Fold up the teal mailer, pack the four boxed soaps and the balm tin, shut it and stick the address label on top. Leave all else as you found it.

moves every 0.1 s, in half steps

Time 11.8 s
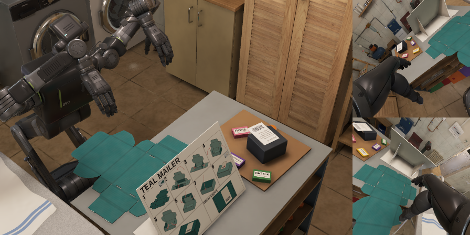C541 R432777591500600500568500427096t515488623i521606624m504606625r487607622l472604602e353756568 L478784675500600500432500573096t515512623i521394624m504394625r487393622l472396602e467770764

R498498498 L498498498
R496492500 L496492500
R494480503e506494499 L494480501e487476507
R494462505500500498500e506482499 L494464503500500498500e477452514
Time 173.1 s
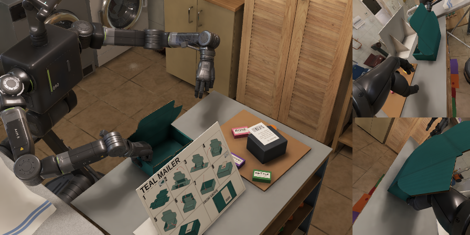C541 R464843578510600502575491566003t513535624i523553625m505554625r490543556l478542551e369806537 L523813651490599492511509599040t515481625i524425625m507425626r490460566l479461559e474791721

R498498500t504524490i498489495 L498498546504480502500t500501500m499500500
R498494500t502511496i499495498m500493496 L500498592506460503500t500506500i500494500m499494500
Rt500499500i499500500m500501500 L501498622506452505500t500512500i500488500m500489500
Ri500501500 L499500623505458506500t500511500i500489500m500489500e455488608
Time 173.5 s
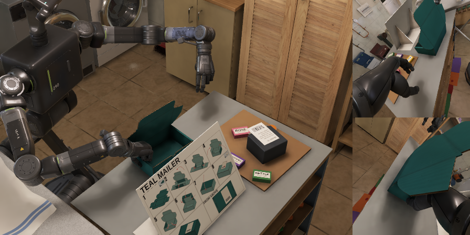C541 R464842578509600502575492566005t513534624i523554625m505554625r490543556l478542551e369805537 L523813665490599493490506599052t515486625i524419626m506419626r490460566l479461559e470791735

R498496500t500499500i500502500m500502500 L499502623506462505500
Rt500499500i500502500m500502500 L498502621506464503500t500503500
Rt500497500i500504500m500503500 L498500617506464503500
Rt501492500i500510500m500510500r500498503l501498504 L500500610504466504500
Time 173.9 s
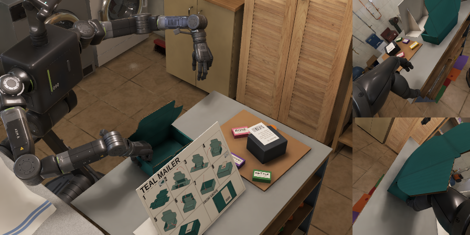C541 R464842578510600502575491566011t513531624i523557625m505557625r490543556l478542551e369806537 L523814690489599494465502594066t515494625i524413625m506413626r490460566l479461559e459787754

Rt501489500i500515500m501515500r500497504l500499503 L498500572504476504500
Rt501492500r500500505l501498506 L499498530
Rt501496500r500500503l500499503
Rt501499500m501502500l500500503
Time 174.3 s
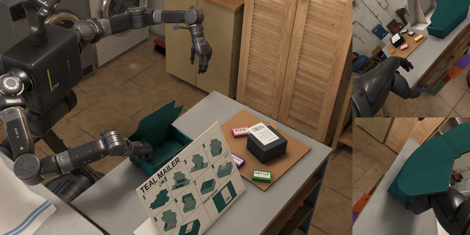C541 R464842579510600502575491566035t514521624i523572625m506572625r490541562l478539556e369806537 L523814699488599494455500589066t515494625i524413625m506413626r490460566l479461559e455784760

Rr500500502l500500502
Rr500500502l501499502
R498492500t500503500i500498500m500497500r500499504l501499502
R499460494t501504499i500499500m500498499l501500501
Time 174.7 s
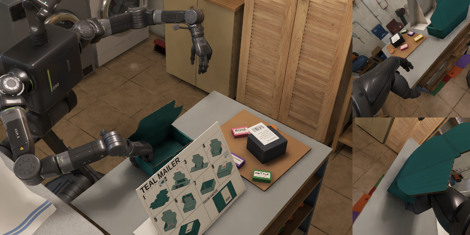C541 R464842578510600502575491566035t515522624i523572625m506572625r490541564l479539559e370805537 L523814699487599494455500589066t515494625i524413625m506413626r490460566l479461559e455784760

R499426484t501513497i500495499m500494498r500500499l500501499
R487412463502504500500t500501500i500501500m500499500r500500501l500501500
R467418447506510501500t500506499i500497499m500496499r500500499l500500499
R448430430512520505500t499495502i500500501m500502501r500500501l501500501e443462467
